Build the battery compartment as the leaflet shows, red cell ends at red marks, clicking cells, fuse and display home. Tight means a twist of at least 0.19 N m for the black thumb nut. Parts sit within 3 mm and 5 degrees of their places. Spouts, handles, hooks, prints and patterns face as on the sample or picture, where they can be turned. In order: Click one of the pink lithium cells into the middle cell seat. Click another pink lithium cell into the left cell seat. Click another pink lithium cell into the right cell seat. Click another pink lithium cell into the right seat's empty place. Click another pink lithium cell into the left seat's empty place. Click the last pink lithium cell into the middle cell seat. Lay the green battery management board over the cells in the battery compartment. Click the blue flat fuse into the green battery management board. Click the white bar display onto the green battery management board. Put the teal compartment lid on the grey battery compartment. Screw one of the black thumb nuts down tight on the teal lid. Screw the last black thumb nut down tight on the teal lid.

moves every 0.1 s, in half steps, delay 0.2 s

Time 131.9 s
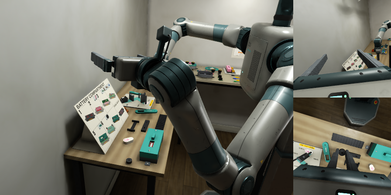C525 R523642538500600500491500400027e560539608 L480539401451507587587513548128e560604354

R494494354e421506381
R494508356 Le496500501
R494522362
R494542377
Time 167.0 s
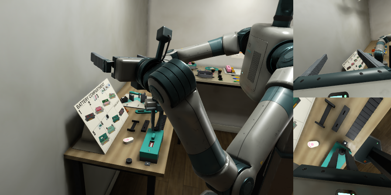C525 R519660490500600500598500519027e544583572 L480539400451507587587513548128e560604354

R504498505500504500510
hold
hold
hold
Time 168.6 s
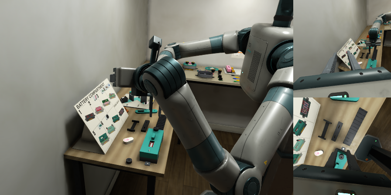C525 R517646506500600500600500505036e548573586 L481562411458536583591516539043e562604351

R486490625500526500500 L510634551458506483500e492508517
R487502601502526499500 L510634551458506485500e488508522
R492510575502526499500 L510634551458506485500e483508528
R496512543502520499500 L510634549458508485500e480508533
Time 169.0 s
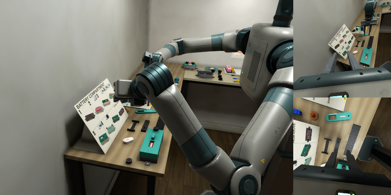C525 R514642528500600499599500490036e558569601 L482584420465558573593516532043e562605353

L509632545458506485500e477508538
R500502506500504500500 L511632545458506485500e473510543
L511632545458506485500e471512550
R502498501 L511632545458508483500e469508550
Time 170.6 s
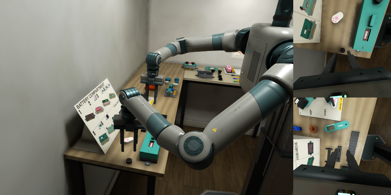C525 R513644538500600500597500477036e563569607 L486658444500600501600500509043e543604381

hold
hold
hold
hold
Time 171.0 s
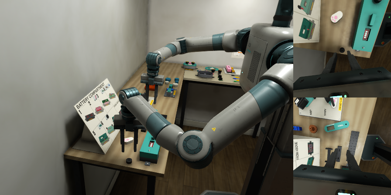C525 R513644538500600500597500477036e563569607 L486658443500600499600500509043e543604381

R503498495 L504496499
hold
R503498495
hold
hold
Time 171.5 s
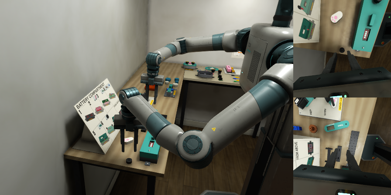C525 R513644538500600500597500477036e563569606 L487658444500600499600500509043e543604381

hold
L503540497501500502492
L503578495
L503594495
L501580496
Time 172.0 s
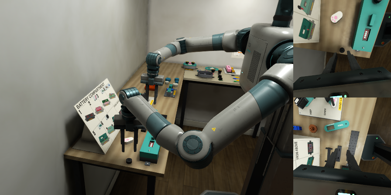C525 R513644537500600500597500477036e562569606 L487659444500600500600500509035e543604381

L501554498
L502536499
hold
L502508499
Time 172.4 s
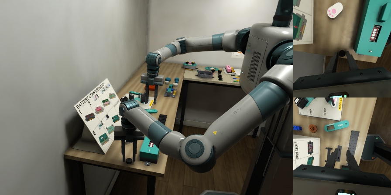C525 R513644537500600500597500477036e562569606 L487673443500600500600500509035e546608382

hold
hold
hold
L502498499500500500465
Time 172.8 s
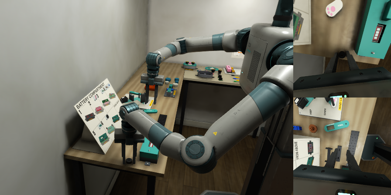C525 R513644537500600500597500477036e562569606 L487675443500600500600500509035e547609382

hold
hold
hold
hold
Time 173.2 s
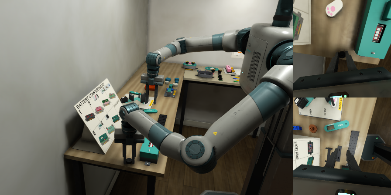C525 R513644537500600500597500477036e562569606 L487675443500600500600500509027e547609382

hold
L502456499
L502418499500502500500
L504402499500514500500e478466490
L508416498500530500500e481468491
L513430501499542498500
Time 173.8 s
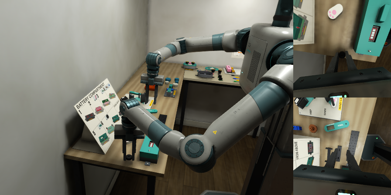C525 R513644537500600500597500477036e562569606 L486668443499600500600501508027e546607381

L515438502499548498500
L520442505499550498500e478458481
L524446506500550500500e476452476
L530448504500548500500e480452474
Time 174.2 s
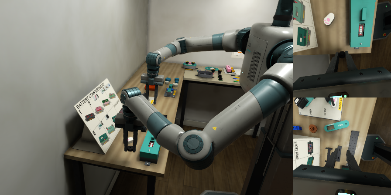C525 R513644537500600500597500477036e562569606 L488657443499600500599500486027e543602379

L537452506502548499500e481450476
L541456507501548498500e483450476
L546462510499550498500e486458479
L551472512499550498500
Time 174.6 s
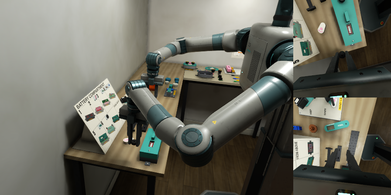C525 R513643537500600500597500477036e562569606 L493648444499600500591501459027e540595375

L555482511499550498500
L556496513500548500500
L555510511500548500500
L548526509500548500500
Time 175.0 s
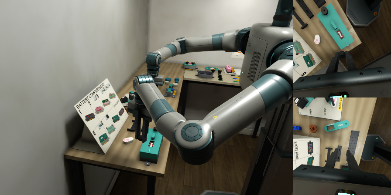C525 R513644537500600500597500477036e562569606 L501644446499600500576500435027e538589371

L540538507499548498500
L528544504499550498500
L518544503499550498500
L511538501500548500500
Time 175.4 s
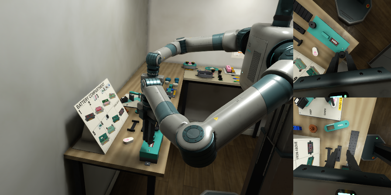C525 R513643537500600500597500477036e562569606 L508649448500600500556500417027e539590370

L506530500502546499500
L504518501502532499500
L504508499500518500500
hold
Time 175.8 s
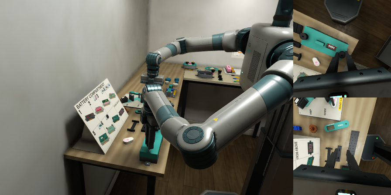C525 R513644537500600500597500477036e562569606 L509655448500600500531500405027e540591369

hold
hold
L502506499
L502516499
L502522499
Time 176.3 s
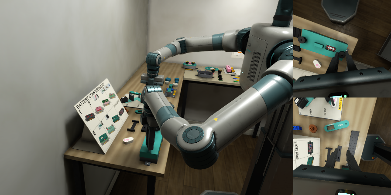C525 R513644537500600500597500477036e562569606 L510656448500600500527500404027e540591369

L502524499
L502516499
L502508499501502502500
L502502499
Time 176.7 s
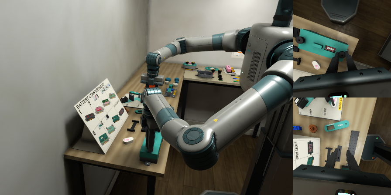C525 R513644537500600500597500477036e562569606 L510659448500600500527499404027e541592370

hold
hold
hold
L502498499500536500500
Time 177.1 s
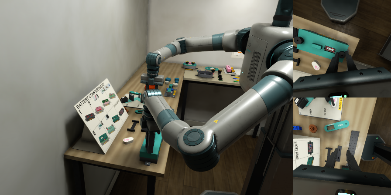C525 R513644537500600500597500477036e562569606 L509660448499600500526500403027e541593369

L502498499500574500500
L502498499500602500500
L502498499500614500500e485474500
L502498499500618500500
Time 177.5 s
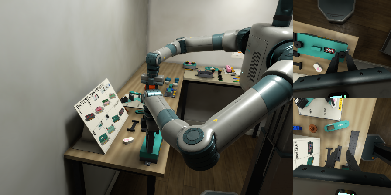C525 R513643537500600500597500477036e562569606 L509660449499600500510500401027e541592369

L503498497498620501500
L503498497498618501500
L501498498498612501510
L501498498498582501500
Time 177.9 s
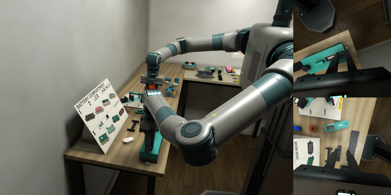C525 R513644537500600500597500477036e562569606 L510660449500600500448500415027e538587368

hold
hold
L502498499500506500500
hold
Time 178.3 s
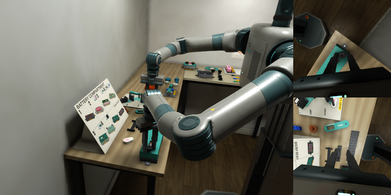C525 R513644537500600500597500477036e562569606 L509660448499600500413499451037e537583368

hold
hold
L502498499500454500500
L504498499500408500500
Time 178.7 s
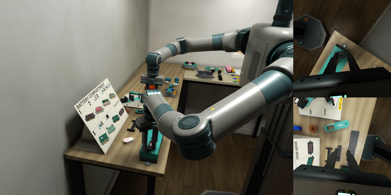C525 R513644537500600500597500477036e562569606 L509660449500600500412500453037e536583368

L504498499500372500500
L502498499500360500500
L502498499500354500500e520544505
L502498499500354500500
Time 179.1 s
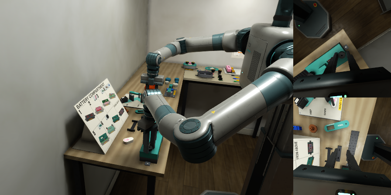C525 R513644537500600500597500477036e562569606 L510660448500600500444500417037e538585368

L502498499501352502500
L502498499501354502500
L502498499501354502500
L502498499500354500500e523548514
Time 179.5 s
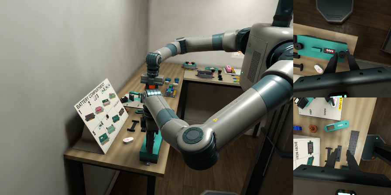C525 R513644537500600500597500477036e562569606 L510660449500600500523500403037e541592369

L502500499502352499500
L501500498500352500500
L502500499500352500500
L502498499501354502500
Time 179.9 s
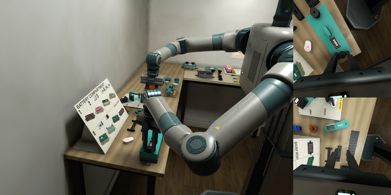C525 R513644537500600500597500477036e562569606 L509660449500600500587500451037e544599371

L504498499501354502500e530552527
L504498499501354502500
L504500499500352500500
L501500498500352500500
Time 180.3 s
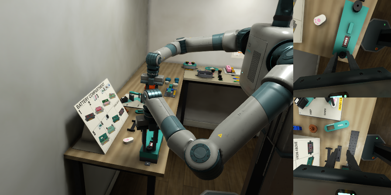C525 R513643537500600500597500477036e562569606 L509660449500600500595500530037e549607374

L501500498500352500500e533556545
L501498498500354500500
L502498499500354500500
L502498499498354501500e524536541
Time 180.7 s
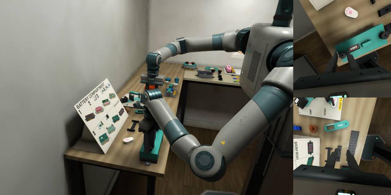C525 R513644537500600500597500477036e562569606 L509660449500600501542499591037e554616379

L504500499498354501500e513520525
L502500499498354501500e503508512
L501498498500352500500e499502504
L501498498500352500500e497500503
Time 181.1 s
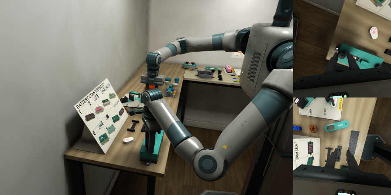C525 R513643537500600500597500477036e562569606 L510660449500600500462500592037e559623386

L502498499500352500500e498498501
L502498499500362500500e498498501
L502498499500400500500
L502498499500444500500
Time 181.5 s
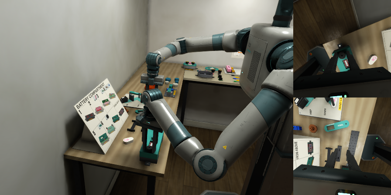C525 R513644537500600500597500477036e562569606 L510660448500600500406500534037e559623386

L502498499500476500500
L502498499500492500463
hold
hold
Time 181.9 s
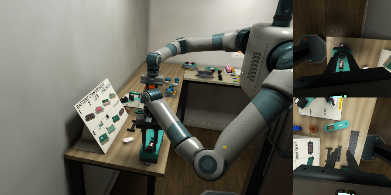C525 R513644537500600500597500477036e562569606 L510660449500600500400500501032e559624387

hold
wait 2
L500498500501544502500e462448453
L500498500501588502500e428396416
L500498500501622502500e416368408
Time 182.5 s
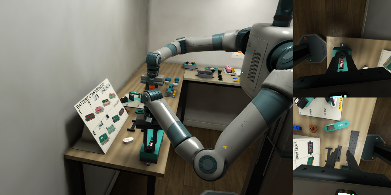C525 R513644537500600500597500477036e562569606 L510660449500600500400500501027e560624387

L499498498500632500500
L499498498500636500500
L499498498501638502500
L499498498500640500500
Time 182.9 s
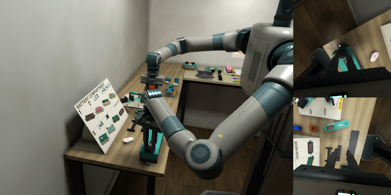C525 R513643537500600500597500477036e562569606 L510660449500600500421500561027e549607375

L499498498500642500500
L500498500500642500500
L500498500500640500500
L500498500500640500500
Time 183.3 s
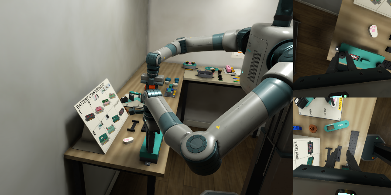C525 R513644537500600500597500477036e562569606 L510660449500600500486500599027e544599371

L499498498500640500500
L499498498500640500500
L499498498500640500500
L499498498500640500500
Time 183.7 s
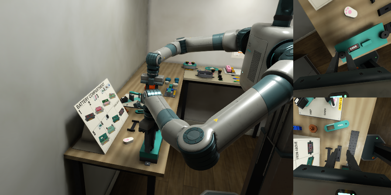C525 R513643537500600500597500477036e562569606 L510660449500600500560500580027e541592369

L499498498501640502500
L499498498501640502500
L499498498501640502500
L499498498500640500500e480458504
